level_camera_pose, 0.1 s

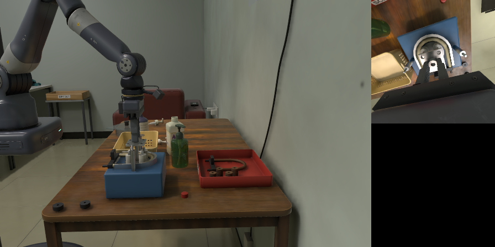R -162 246 887, 0 100 0, 2 0 -100, 21. Base. Camera 414, 0 23 97, 100 2 0
R460562472500600500502500400021 B500500500

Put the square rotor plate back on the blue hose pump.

R460563472500600500502500400000
